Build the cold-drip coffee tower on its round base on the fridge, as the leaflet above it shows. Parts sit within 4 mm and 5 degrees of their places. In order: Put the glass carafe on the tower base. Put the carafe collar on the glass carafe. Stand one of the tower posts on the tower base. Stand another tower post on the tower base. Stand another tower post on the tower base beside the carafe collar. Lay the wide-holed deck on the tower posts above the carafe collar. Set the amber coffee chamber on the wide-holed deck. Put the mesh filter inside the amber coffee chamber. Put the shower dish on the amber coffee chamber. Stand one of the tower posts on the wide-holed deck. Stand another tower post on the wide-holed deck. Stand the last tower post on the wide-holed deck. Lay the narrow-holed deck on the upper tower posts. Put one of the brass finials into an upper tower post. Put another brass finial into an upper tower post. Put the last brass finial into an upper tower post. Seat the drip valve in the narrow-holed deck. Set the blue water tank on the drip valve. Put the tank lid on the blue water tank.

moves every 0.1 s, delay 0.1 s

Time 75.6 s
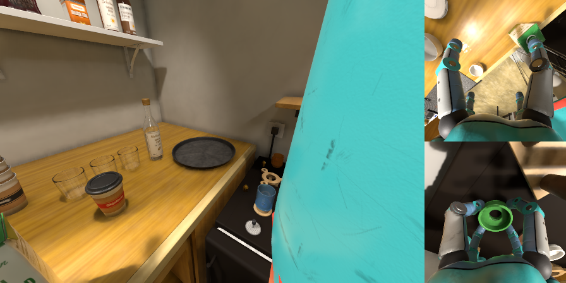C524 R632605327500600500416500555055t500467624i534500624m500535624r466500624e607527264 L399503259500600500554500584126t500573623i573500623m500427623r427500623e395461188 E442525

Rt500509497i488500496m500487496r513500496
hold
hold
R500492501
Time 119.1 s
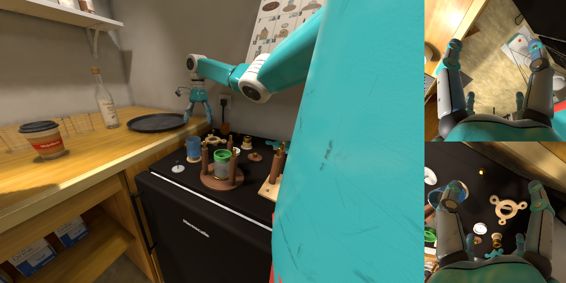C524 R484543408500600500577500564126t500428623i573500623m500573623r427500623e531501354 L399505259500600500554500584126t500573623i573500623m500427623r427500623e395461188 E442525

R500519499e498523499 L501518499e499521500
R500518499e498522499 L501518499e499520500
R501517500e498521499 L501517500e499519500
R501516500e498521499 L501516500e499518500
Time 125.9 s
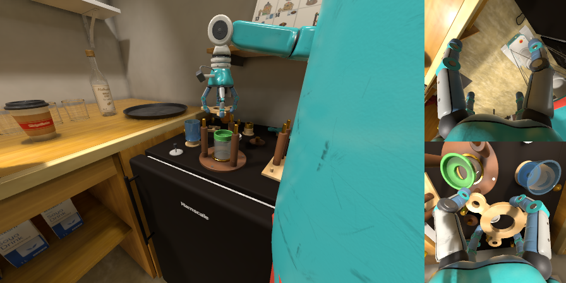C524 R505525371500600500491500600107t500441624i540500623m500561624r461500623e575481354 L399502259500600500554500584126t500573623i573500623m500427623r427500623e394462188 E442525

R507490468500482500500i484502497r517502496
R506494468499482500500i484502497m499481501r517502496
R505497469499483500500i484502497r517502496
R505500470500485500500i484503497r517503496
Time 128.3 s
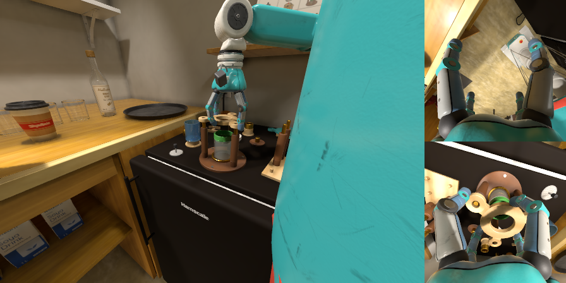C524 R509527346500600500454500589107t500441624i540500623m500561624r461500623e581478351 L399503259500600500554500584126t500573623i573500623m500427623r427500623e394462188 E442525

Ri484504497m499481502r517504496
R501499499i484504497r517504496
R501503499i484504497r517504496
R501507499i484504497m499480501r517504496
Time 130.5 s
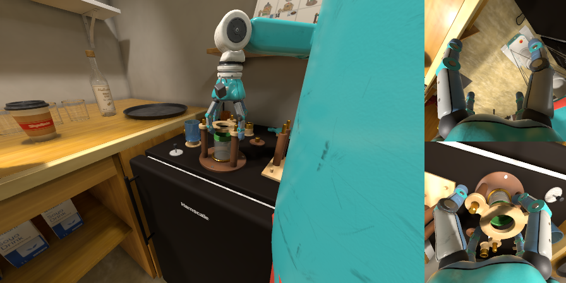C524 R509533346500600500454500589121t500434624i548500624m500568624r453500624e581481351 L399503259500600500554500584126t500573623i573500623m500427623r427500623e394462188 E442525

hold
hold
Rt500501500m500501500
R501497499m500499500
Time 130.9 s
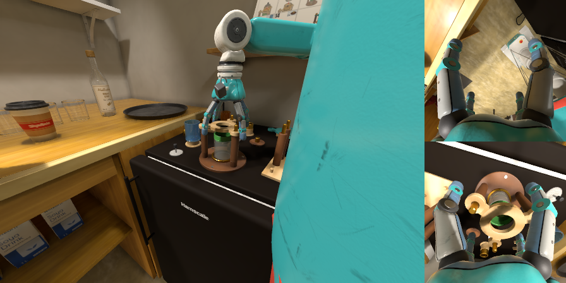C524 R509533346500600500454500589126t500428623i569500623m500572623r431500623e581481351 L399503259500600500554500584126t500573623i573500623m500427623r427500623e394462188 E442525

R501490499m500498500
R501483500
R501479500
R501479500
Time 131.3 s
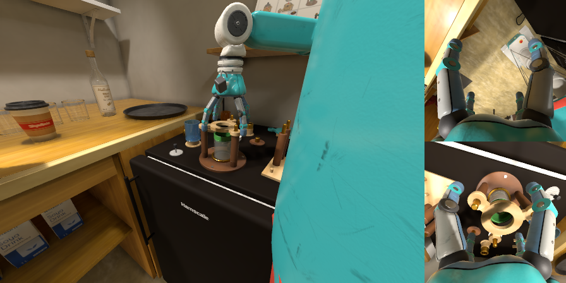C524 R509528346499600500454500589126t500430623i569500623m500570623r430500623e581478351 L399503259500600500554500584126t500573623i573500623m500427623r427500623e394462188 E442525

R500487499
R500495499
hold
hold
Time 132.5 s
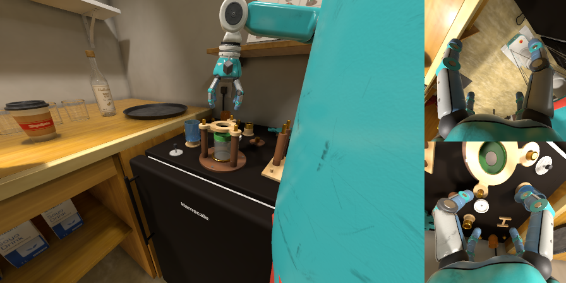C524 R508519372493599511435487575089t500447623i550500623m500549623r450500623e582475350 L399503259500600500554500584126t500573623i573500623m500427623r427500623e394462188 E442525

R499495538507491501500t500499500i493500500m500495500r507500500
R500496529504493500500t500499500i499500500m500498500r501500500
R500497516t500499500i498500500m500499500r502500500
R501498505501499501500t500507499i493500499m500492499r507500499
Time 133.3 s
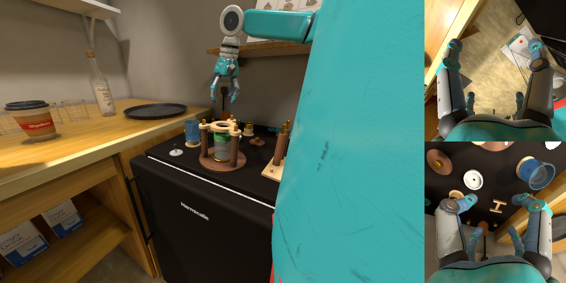C524 R508518388489598518426480565079t500453623i546500623m500546623r455500623e580475352 L399503259500600500554500584126t500573623i573500623m500427623r427500623e394462188 E442525

R500512499e499517501 L501512499e499513500
R501520500e499522501 L501519499e499519500
R501523500e500523500 L501523500e499522500
R501524499e499525500 L500524499e499525500
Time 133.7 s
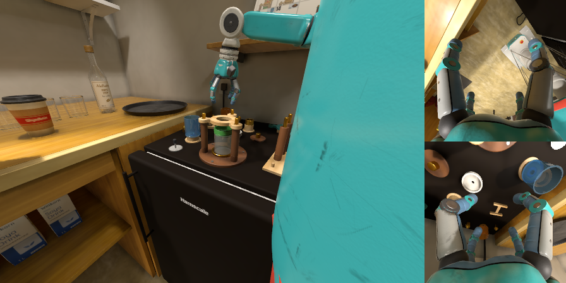C524 R508519388490598518426480565080t500453623i547500623m500547624r454500623e580475352 L399504259500600500554500584126t500573623i573500623m500427623r427500623e394461188 E442525

R500520499e499524501 L500520500e498523500
R500513499e499520501 L501513500e499519501
R501505500e499512501 L501504499e499511500
Re500504500 L501499499
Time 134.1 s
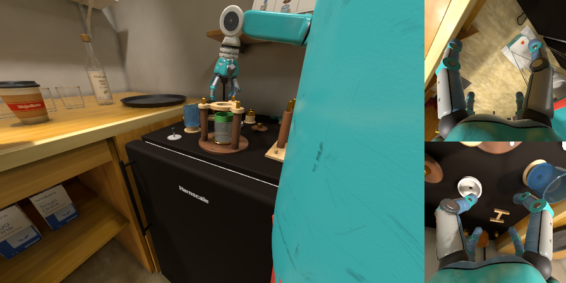C524 R508517388490598518426480565080t500453623i547500623m500547624r454500623e580476352 L400502259500600500554500584126t500573623i573500623m500427623r427500623e393461188 E442525

R501498499
hold
hold
R503502508501499500500
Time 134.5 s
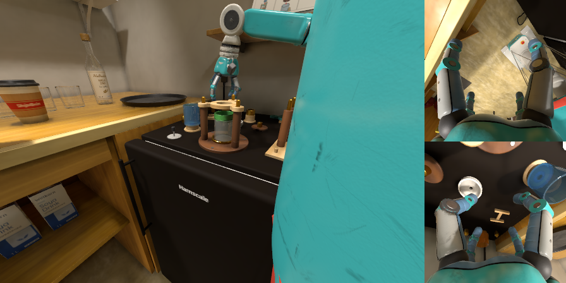C524 R508517388490598518426480565080t500453623i547500623m500547624r454500623e580477352 L399502259500600500553500584126t500573623i573500623m500427623r427500623e393462188 E442525

R506504517502498500500
R507507523505493500500
R508508526508488500500
R508509527509486501500
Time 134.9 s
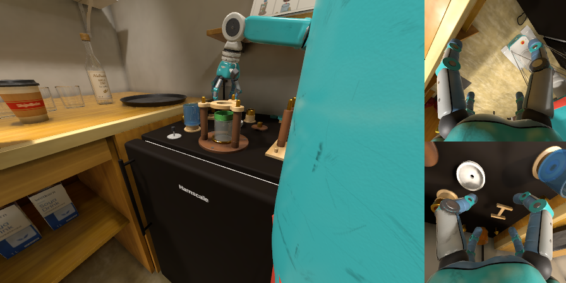C524 R511521397487596523420476555080t500453623i547500623m500547624r453500623e581478351 L400502259500600500554500584126t500573623i573500623m500427623r427500623e393462188 E442525

R508509527510486501500
R509508528511486500500
R509507528511486499500
R510505531510487499500
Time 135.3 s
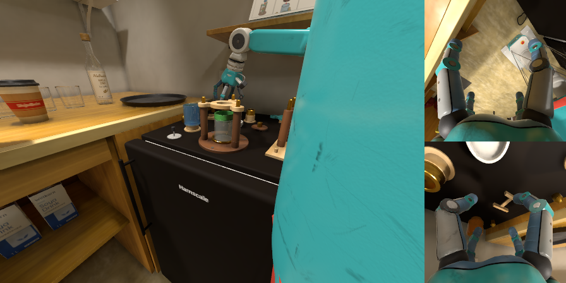C524 R514524409481592533411470535080t500453623i547500623m500547624r453500623e583481350 L400502259500600500554500584126t500573623i573500623m500427623r427500623e393462188 E442525

R511502535509489499500
R511498540
R512495542
R510493539
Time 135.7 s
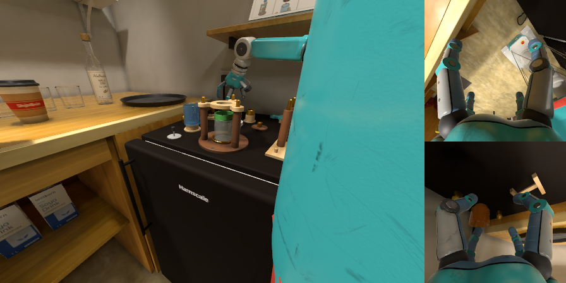C524 R518525425478589539408468521080t500453623i547500623m500547624r453500623e580483351 L400502259500600500554500584126t500573623i573500623m500427623r427500623e393462188 E442525

R509493532
R507494523
R506495515
R503497508
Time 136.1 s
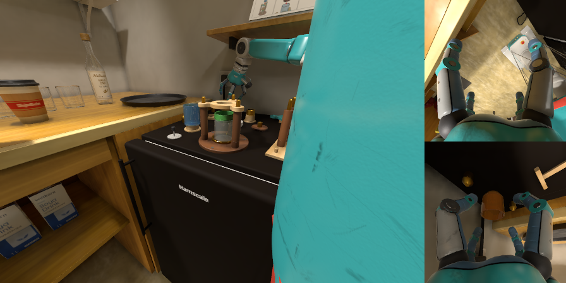C524 R521523438478589539408468521080t500453623i547500623m500547624r453500623e571484355 L400502259500600500554500584126t500573623i573500623m500427623r427500623e393462188 E442525

hold
hold
R501498499
R501498500
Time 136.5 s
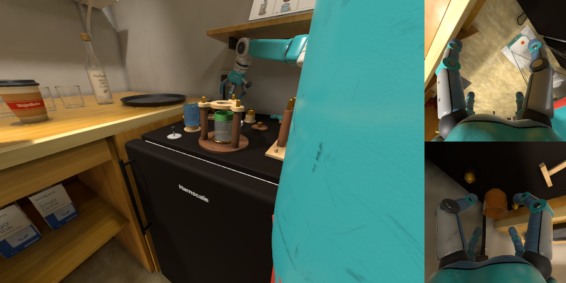C524 R522523440478589540408468521080t500453623i547500623m500547624r453500623e569484356 L400502259500600500554500584126t500573623i573500623m500427623r427500623e393462188 E442525

R498501504
R495506508
R494512510500499500500
R495515510
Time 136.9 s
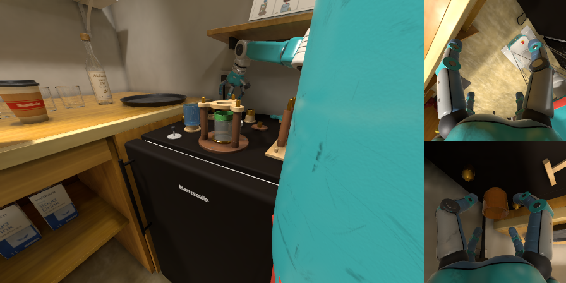C524 R520525442478589540408468521080t500453623i547500623m500547624r453500623e566485357 L400502259500600500554500584126t500573623i573500623m500427623r427500623e393462188 E442525

R496516508
R496515507
R497512506
R497509505
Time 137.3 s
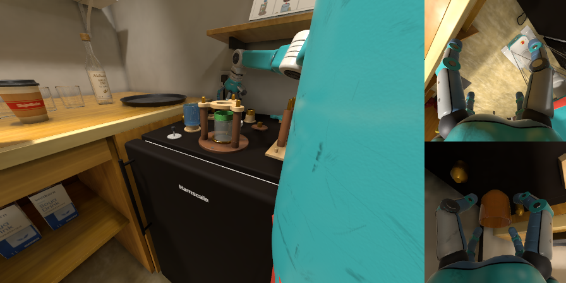C524 R518532446478589539407468520080t500453623i547500623m500547624r453500623e559488358 L400502259500600500554500584126t500573623i573500623m500427623r427500623e393462188 E442525

hold
R500500500
hold
hold
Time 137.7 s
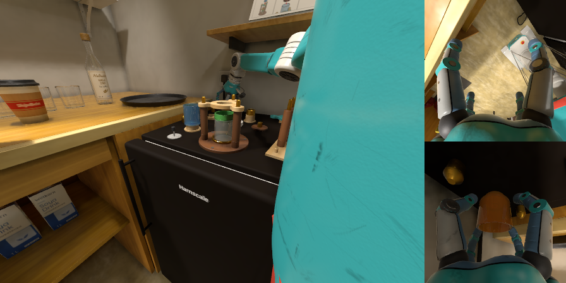C524 R517534447478589540407468520080t500453623i547500623m500547624r453500623e556489358 L400502259500600500554500584126t500573623i573500623m500427623r427500623e393462188 E442525

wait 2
Rt500508500i491500500m500492500r508500500
Rt500512500i488500500m500488500r512500500
Rt500512500i488500500m500488500r512500500
Rt500512500i488500500m500488500r512500500
Rt500504500i497500500m500497500r501500500
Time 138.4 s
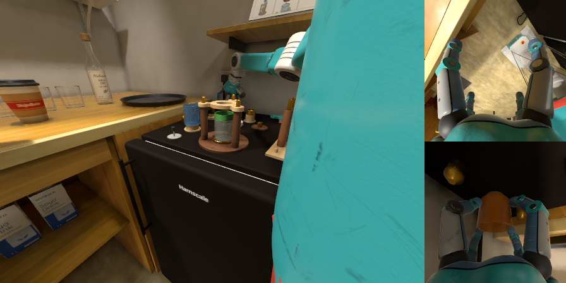C524 R517534447478589540407468520059t500464623i537500623m500537624r463500623e556489358 L400502259500600500554500584126t500573623i573500623m500427623r427500623e393462188 E442525

Rt500503499i495500499m500494498r506500499
Rt500506497i489500497m500488496r511500496
Rt500508497i487500496m500486496r514500496
hold
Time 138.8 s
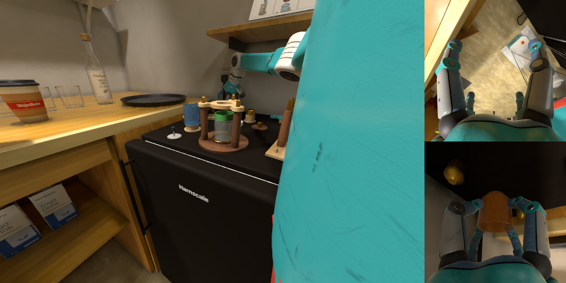C524 R517534447478589540407468520057t500465623i535500623m500535623r464500623e556489358 L400502259500600500554500584126t500573623i573500623m500427623r427500623e393462188 E442525

Rt500508498m500488497r512500497
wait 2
R501493498
R501488495
R500488488
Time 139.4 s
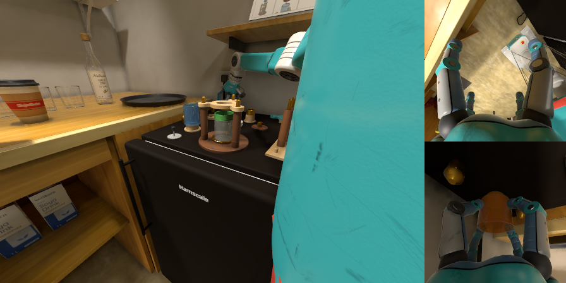C524 R517533446478589539407468520056t500466623i535500623m500535623r465500623e556489358 L400502259500600500554500584126t500573623i573500623m500427623r427500623e393462188 E442525

R498490479
R496491469
R493491461
R492491456
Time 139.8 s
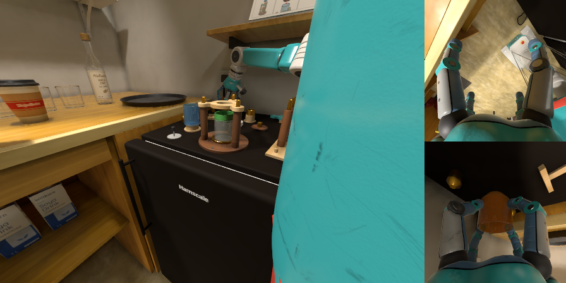C524 R516529436478589540407468520056t500466623i535500623m500535623r465500623e571487355 L400502259500600500554500584126t500573623i573500623m500427623r427500623e393462188 E442525

R492490454
R492487454
R492484455500500500500
R493482455
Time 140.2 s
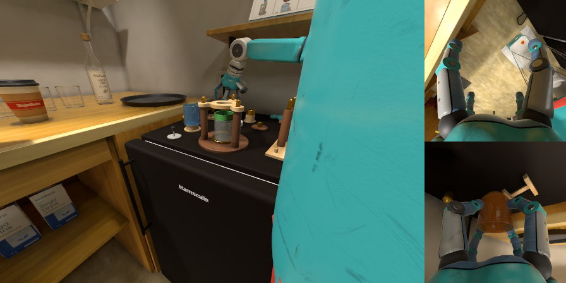C524 R513525418478589540407468520056t500466623i535500623m500535623r465500623e580483351 L400502259500600500554500584126t500573623i573500623m500427623r427500623e393462188 E442525

R494482456
R495482458
R495484461
R496486467
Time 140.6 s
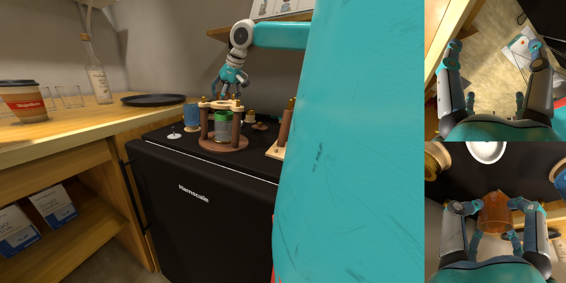C524 R510518399478589540407468520056t500466623i535500623m500535623r465500623e587479348 L400502259500600500554500584126t500573623i573500623m500427623r427500623e393462188 E442525

R497489475
R498494486
hold
hold
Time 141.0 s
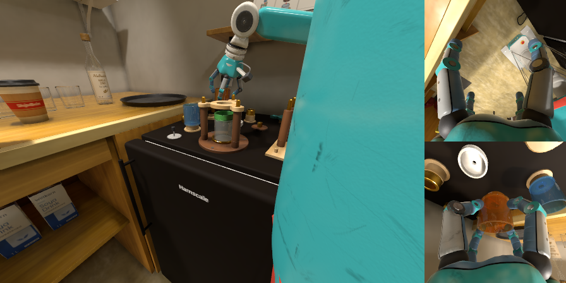C524 R508515388478589540407468520056t500466623i535500623m500535623r465500623e588478347 L400502259500600500554500584126t500573623i573500623m500427623r427500623e393462188 E442525

R501498500
hold
R501496500 L501496499
R501491500e499494501 L501492499e500494499
R500486499e500490500 L500487500e501487500
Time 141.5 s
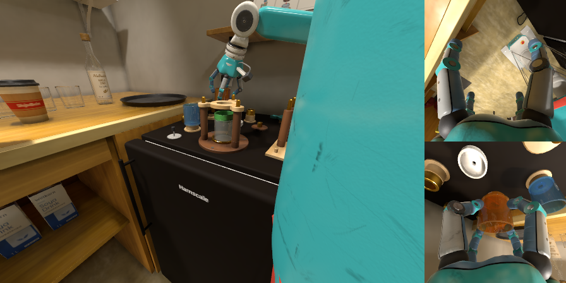C524 R508514388478589540407468520056t500466623i535500623m500535623r465500623e588478347 L400502259500600500554500584126t500573623i573500623m500427623r427500623e393462188 E442525

R501482499e500487500 L500483500e501483500
R501480499e500484500 L501480499e501480499
R501477499e500480500 L501476499e501477499
R500471500e499477500 L501471499e502475500
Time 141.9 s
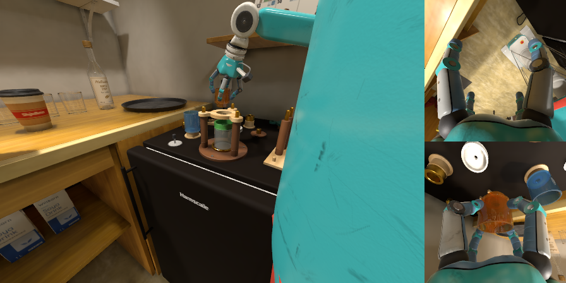C524 R508515388478589540407468520056t500466623i535500623m500535623r465500623e588480347 L399503259500600500554500584126t500573623i573500623m500427623r427500623e394462188 E442525

R500469500e499477501 L501470499e502474500
R501476499e500481500 L501476500e501478500
R501478499e500481500 L500478500e501480500
R500479500i488499497r512499497e500481500 L500479500e501480500
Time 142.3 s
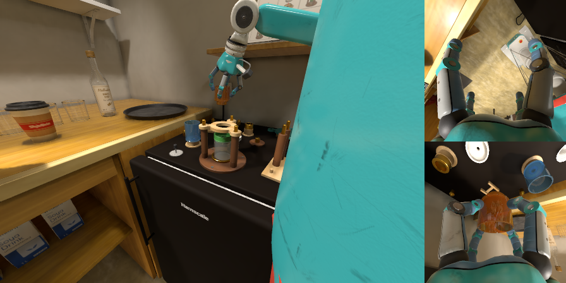C524 R508513388478589540407468520056t500466623i535500623m500535623r465500623e588480347 L399501259500600500554500584126t500573623i573500623m500427623r427500623e394461188 E442525

R501478500i488499497r512499497e500481500 L501478499e501480500
R501480499i488499497r512499497e500483500 L501481499e500482499
R501479499i488499496r512499497e500482500 L501480500e500481500
R500477499i488499496r512499497e500480500 L501478500e501479500
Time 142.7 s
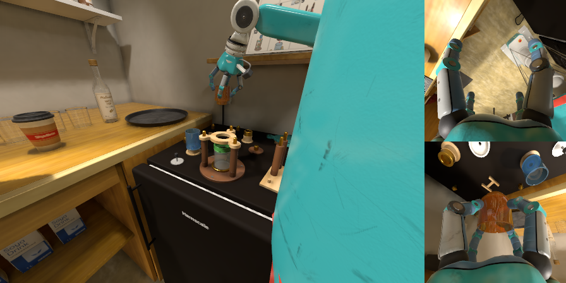C524 R508513388478589540407468520056t500466623i535500623m500535623r465500623e588480347 L399500259500600500553500584126t500573623i573500623m500427623r427500623e395460188 E442525

R500480499i488499497r512499497e500482500 L500480499e500482500
R501480500i488498497r512498497e500482500 L500480499e500482500
R501478500i488498497r512498497e500480500 L501478500e500479500
R501477499i488498497r512498497e500480500 L501477500e500478500
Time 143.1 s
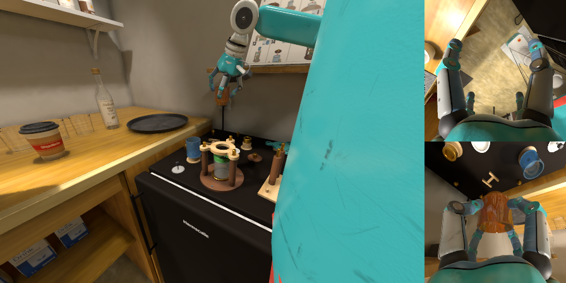C524 R508513388478589540407468520056t500466623i535500623m500535623r465500623e588481347 L399501259500600500554500584126t500573623i573500623m500427623r427500623e395461188 E442525

R501477499i488498497r512498497e500480500 L501478499e500478500
R500476499i488498497r512498497e500479500 L501477499e500478500
R500476499i488498497r512498497e500478500 L500476499e500478500
R501477500i488498497r512498497e500479500 L500477500e500478500
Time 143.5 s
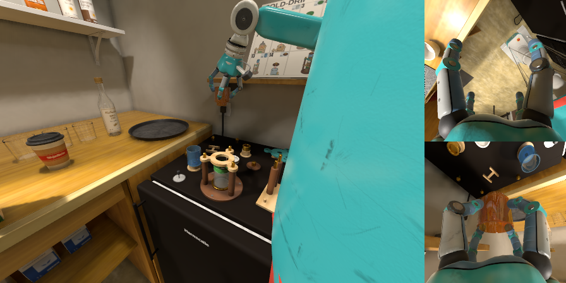C524 R508513388478589540407468520056t500466623i535500623m500535623r465500623e587481347 L399501259500600500554500584126t500573623i573500623m500427623r427500623e395461188 E442525

R501476500i488498497r512498497e500479500 L501477500e500478500
R501476499i488498497r512498497e500479500 L501476499e500478500
R501477499i488498497r512498497e500480500 L501477499e500478500
R501479499i488498497r512498497e500481500 L501479499e500479500
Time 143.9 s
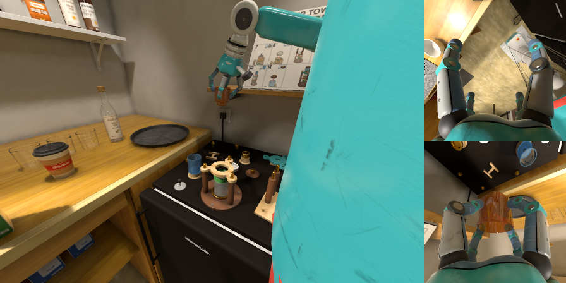C524 R508514388478589540407468520056t500466623i535500623m500535623r465500623e587482347 L399501259500600500554500584126t500573623i573500623m500427623r427500623e395461188 E442525

R500482500i488498497r512498497e500483500 L501482499e500482500
R501486500i488498497r512498497e500486500 L500486499e499486499
R501490499i488498497r512498497 L500491500e500490500
Ri488498497r512498497 L501495500e500496500
